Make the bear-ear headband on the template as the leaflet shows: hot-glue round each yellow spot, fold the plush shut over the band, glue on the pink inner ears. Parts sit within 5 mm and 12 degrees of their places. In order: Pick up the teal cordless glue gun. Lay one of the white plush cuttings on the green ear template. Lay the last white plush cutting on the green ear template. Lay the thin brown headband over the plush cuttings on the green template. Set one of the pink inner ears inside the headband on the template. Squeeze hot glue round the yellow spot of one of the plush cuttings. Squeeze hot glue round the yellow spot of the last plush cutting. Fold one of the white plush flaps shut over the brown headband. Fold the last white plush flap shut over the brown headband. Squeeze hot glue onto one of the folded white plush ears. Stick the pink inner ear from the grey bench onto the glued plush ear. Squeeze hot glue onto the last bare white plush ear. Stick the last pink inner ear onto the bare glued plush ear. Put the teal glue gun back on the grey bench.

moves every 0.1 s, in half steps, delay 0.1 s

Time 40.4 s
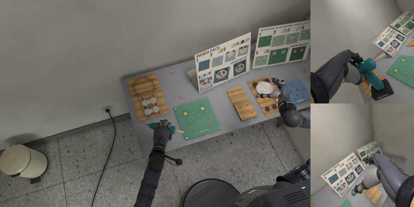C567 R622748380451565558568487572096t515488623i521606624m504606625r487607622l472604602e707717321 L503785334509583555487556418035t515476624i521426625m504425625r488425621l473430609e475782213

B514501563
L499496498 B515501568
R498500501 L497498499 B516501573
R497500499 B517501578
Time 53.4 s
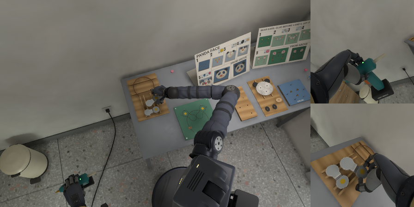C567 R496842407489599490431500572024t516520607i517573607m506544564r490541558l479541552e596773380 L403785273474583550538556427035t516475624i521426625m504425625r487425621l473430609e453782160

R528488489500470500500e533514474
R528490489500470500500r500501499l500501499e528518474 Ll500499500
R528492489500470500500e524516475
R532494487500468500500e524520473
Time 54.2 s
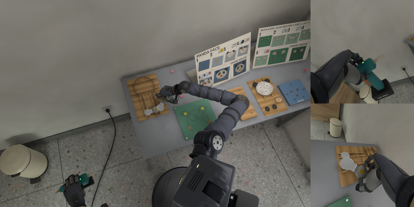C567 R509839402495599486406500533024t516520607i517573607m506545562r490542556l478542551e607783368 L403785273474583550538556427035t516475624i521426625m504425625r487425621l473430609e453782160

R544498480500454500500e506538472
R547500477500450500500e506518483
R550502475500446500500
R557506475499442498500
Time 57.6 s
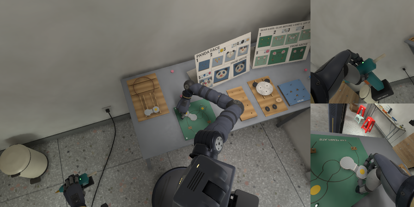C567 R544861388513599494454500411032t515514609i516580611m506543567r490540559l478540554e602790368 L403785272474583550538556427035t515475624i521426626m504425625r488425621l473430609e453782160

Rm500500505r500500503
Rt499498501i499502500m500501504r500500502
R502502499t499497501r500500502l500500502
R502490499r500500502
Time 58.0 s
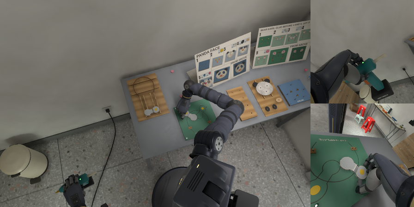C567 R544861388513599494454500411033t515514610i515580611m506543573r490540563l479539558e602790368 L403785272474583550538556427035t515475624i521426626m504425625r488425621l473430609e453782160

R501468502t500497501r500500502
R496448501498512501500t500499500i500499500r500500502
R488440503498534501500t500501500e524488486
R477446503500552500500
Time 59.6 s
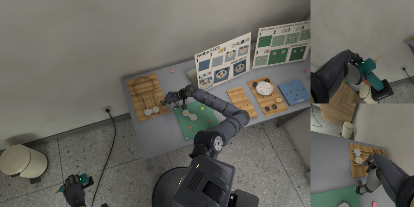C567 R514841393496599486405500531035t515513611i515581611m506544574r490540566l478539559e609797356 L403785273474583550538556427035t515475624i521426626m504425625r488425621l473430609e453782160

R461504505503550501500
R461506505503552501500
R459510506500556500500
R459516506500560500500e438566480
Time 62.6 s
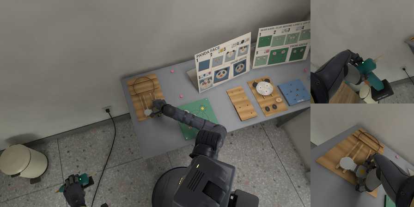C567 R494860394486599495462500593026t516519607i516574608m506544574r490540566l478539559e585823344 L403785273474583550538556427035t515475624i521426626m504425625r488425621l473430609e453782160

Rt500506499i501494498
R500496500m500500497r500500497
R500484500t501507498i501494498m500500497r500500497l501500498
R502464499500498500500m500500497r500500497l501500498
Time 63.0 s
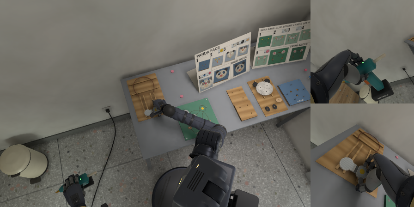C567 R494859394486599495462500593024t516520607i517573607m506544570r490540563l479539556e585822344 L403785273474583550538556427035t515475624i521426626m504425625r488425621l473430609e453782160

R509438501500494500500m500500497r500500497l500500498
R524420501500488500500m500500497r500500497l500500498
R558418505500480500500
R591428506499474498500m500500497r500501497l500501498
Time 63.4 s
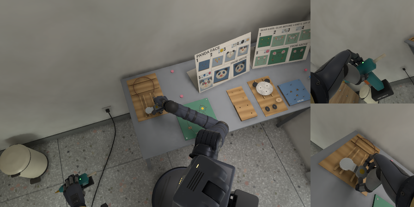C567 R500844394487599494454499589024t517520606i517573607m506544567r490540559l479539553e592817349 L403785273474583550538556427035t515475624i521426626m504425625r488425621l473430609e453782160

R613446506500470500500
R621464507500470500500m500500497
R623480506500470500500
R620488508500472500500m500501498r499501499l500501499e563466427
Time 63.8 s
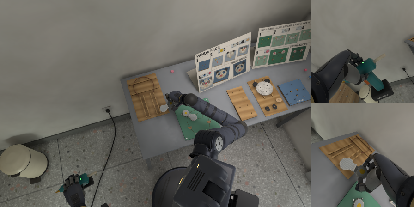C567 R525835395489599491436499577024t517520606i517573607m506544564r490541557l479540552e614802340 L403785273474583550538556427035t515475624i521426626m504425625r488425621l473430609e453782160

R609498508500476500500e528504420
R602504506500478500500e508518430
R599512505499478498500r500502499e506510446
R602518506499476498500e502508456
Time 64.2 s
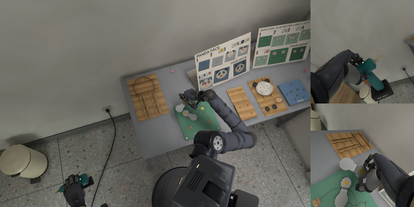C567 R547836397490599490424499565024t517520606i517573607m506545563r490542556l478541551e618803325 L403785273474583550538556427035t515475624i521426626m504425625r488425621l473430609e453782160

R602528506500474500500e497508467
R602540506500472500500e503500480
R590560505499472498500e503498492
R573576505499476498500
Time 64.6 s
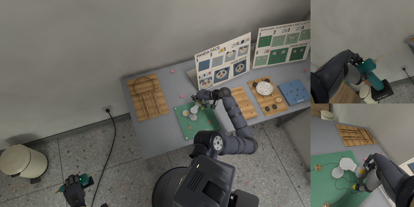C567 R568844398492599488413499549024t517520606i517573607m506545563r490543556l478541551e618804320 L403785272474583550538556427035t515475624i521426626m504425625r488425621l473430609e453782160

R542578502500484500500
R518566501500492500500
R504538499
R500512500
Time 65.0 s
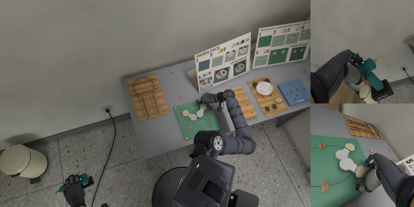C567 R574857398493599487409499542024t517520606i517573607m506545563r490543556l478541551e616806320 L403785273474583550538556427035t515475624i521426626m504425625r488425621l473430609e453782160

hold
hold
R500506496
R500512494500502500500
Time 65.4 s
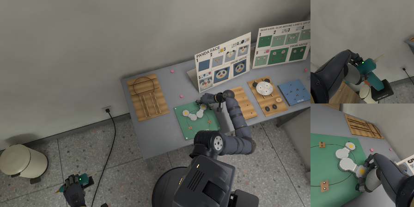C567 R574858398493599487409499542024t517520606i517573607m506545563r490543556l478541551e616807320 L403785273474583550538556427035t515475624i521426626m504425625r488425621l473430609e453782160

R500516494
R500516496500502500500
hold
hold
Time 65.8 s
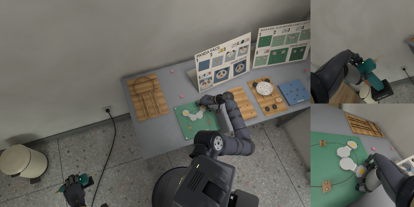C567 R574861397493599487410499543024t517520606i517573607m506545563r490543556l478541551e615808319 L403785273474583550538556427035t515475624i521426626m504425625r488425621l473430609e453782160

hold
Rt500504499i500496499
Rt500501500i500499500
Rt500499500i500501500
Rt498497500i500502500
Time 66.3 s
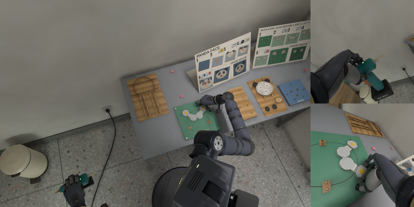C567 R574861397493599487410499543025t517520607i517574608m506545563r490543556l478541551e615808319 L403785273474583550538556427035t515475624i521426626m504425625r488425621l473430609e453782160

Rt499496500i500503500
Rt499495501i500504501m500500501
Rt500497502i499504502m500499505r500499502l501498503
Ri499502501m500498507r500498506l500498505 Li500525493m501510498r499505499
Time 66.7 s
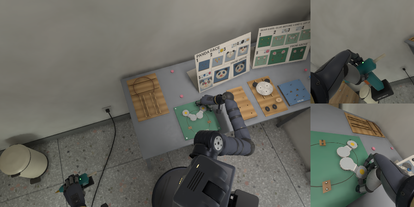C567 R574861397493599487410499543031t516515607i517578608m506545563r490543556l478541551e615808319 L403785273474583550538556427035t515475624i521426626m504425625r488425621l473430609e453782160

Rm500498508r500499504
Rm500500506r500497504
Rm500501504r500498504l501500502
hold
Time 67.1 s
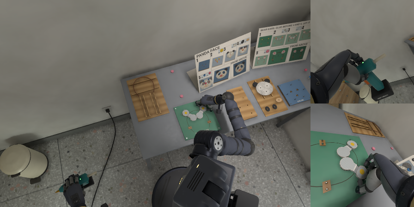C567 R574861397493599487410499543032t516514609i516579609m506543572r490540562l478539556e615808319 L403785273474583550538556427036t515475624i521426626m505425626r487425621l473430609e453782160

R500494500m500500502l501500502
R500476500m500500501r500501501l500500502
R497456503501502497500r500501501
R482434514500508496500r500501501
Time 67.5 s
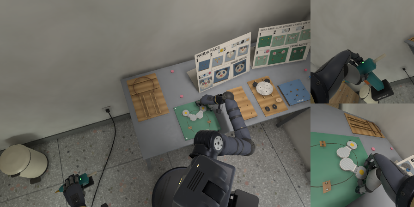C567 R574858397493599487410500543032t516514609i516579609m506543574r490540565l479539558e617806319 L403785273474583550538556427036t515475624i521426626m505425626r487425621l473430609e453782160

R460424525500516494500l500500501
R434432540500520494500r500500501
R413448550501522493500
R400462556502522495500
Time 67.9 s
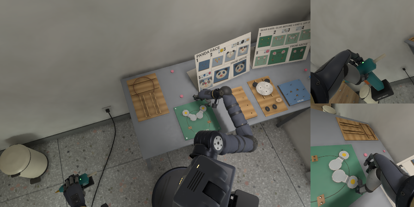C567 R564843404497599488416504554032t516514609i516579609m506544574r490540566l478539560e617804329 L403785272474583550538556427036t515475624i521426626m505425626r487425621l473430609e453782160

R398470556503520497500
R397476555506518500500
R396480553507518501500
R394484552508518503500
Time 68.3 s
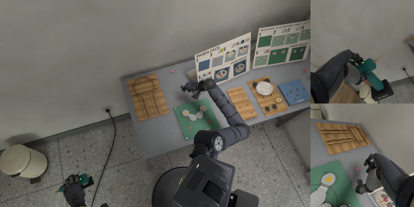C567 R541837416498600491424504565032t516514609i516579609m506544574r490540566l478539560e608805346 L403785273474583550538556427036t515475624i521426626m505425626r487425621l473430609e453782160

R394488552508518503500
R394492552510518504500
R394496552511518506500
R395500549509518507500
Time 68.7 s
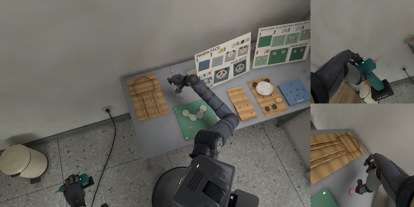C567 R518835427495600498434498575032t516514609i516579609m506544574r490540566l478539560e594807361 L403785273474583550538556427036t515475624i521426626m505425626r487425621l473430609e453782160

R395504549510520509500
R393510550513520510500
R393516550513520510500
R395522549513520512500
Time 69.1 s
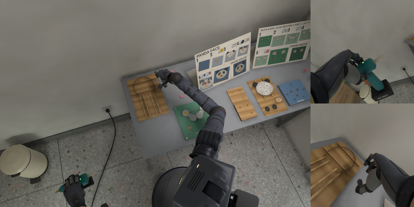C567 R496836439489599506445489583032t516514609i516579609m506544574r490540566l478539560e575809370 L403785273474583550538556427036t515475624i521426626m505425626r487425621l473430609e453782160

R398528547514520514500
R403540548512522514500 Lm500511497r501506499
R413548546512522514500
R434552535512520514500
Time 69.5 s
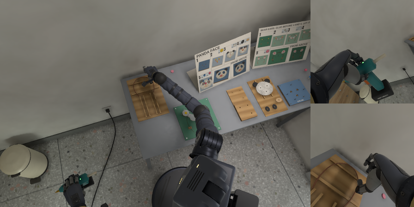C567 R474843450482597517461477589032t516514609i516579609m506544574r490540566l478539560e552813369 L403785273474583550538556427036t515475624i521426626m504425626r487425622l473430609e453782160

R460548523511514511500
R482530509507508506500
R496512500
hold
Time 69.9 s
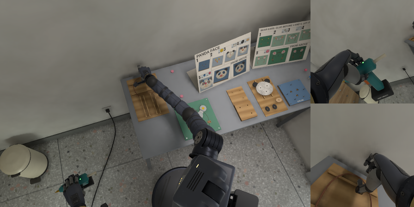C567 R467850455478594525470469590032t516514609i516579609m506544574r490540566l478539560e544815366 L403785273474583550538556427036t515475624i521426626m504425626r487425622l473430609e453782160

hold
hold
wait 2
R502502499
hold
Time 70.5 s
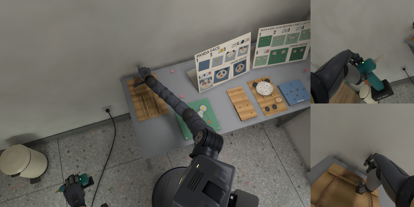C567 R467850455478594525471469590032t516514609i516579609m506544574r490540566l478539560e544815366 L403785273474583550538556427036t515475624i521426626m504425626r487425622l473430609e453782160

hold
Rt500501499i500499499
R502504499t501509498i501491499
R502508499t502512498i502488499
R503510501
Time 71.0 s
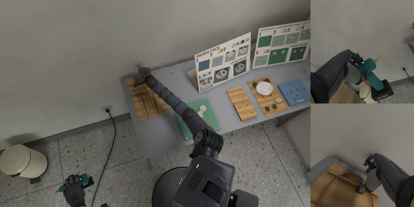C567 R467851455478594525470469590025t516519607i516574608m506544574r490540566l478539560e544815366 L403785273474583550538556427036t515475624i521426626m504425626r487425622l473430609e453782160

R501508502t501508500i501492500
R501508502501500502500t500505500i500495500
R501510502i500495500
R501512504t500500499i500497499
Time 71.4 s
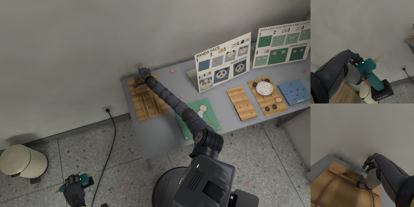C567 R467853455477594525471469590010t517529607i518564608m506544574r490540566l478539560e544815366 L403785273474583550538556427036t515475624i521426626m504425626r487425622l473430609e453782160

R500512504t500504497i502490496m500500498r500500498l501500498
R498512505t500502500i500499500m500500501r499500500l501500500
R498512505t501503499i501496499m499500500r500500499
R498510505t500500501i499504502m500500501r500500501l500500501
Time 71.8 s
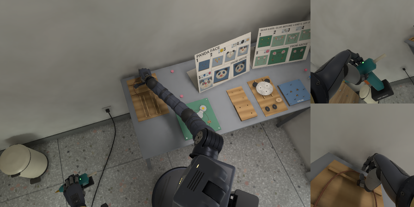C567 R467856456477594525471469590004t517532606i519559607m506543574r490540565l479539559e542815366 L403785273474583550538556427036t515475624i521426626m504425626r487425622l473430609e453782160

R500510504
R500510504
R501512504
R501510502
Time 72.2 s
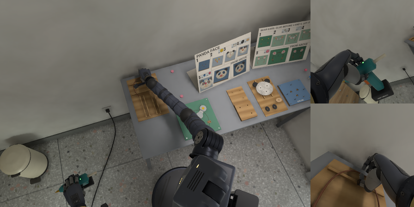C567 R466859457477594525471469590005t517532606i518561608m506543574r490540566l479539560e541815366 L403785273474583550538556427036t515475624i521426626m504425626r487425622l473430609e453782160

R500510500
hold
Rt500500501
hold
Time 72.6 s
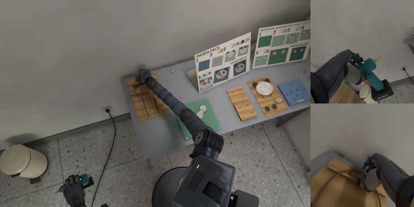C567 R466859457477594525471469590005t517533606i518561608m506543574r490540566l479539560e540815366 L403785272474583550538556427036t515475624i521426626m504425626r487425622l473430609e453782160

hold
R500506500495500498500
R501506502488500496500
R501506502488500496500
R501504502490500497500
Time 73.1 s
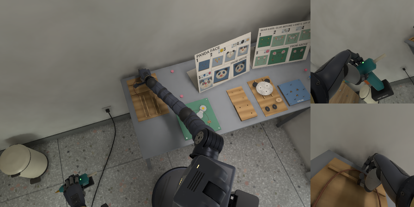C567 R466860457479596519470475592005t517533607i518561608m506543574r490540566l479539560e539813368 L403785272474583550538556427036t515475624i521426626m504425626r487425622l473430609e453782160

R500502500
hold
hold
Rt500504500i500495500
hold
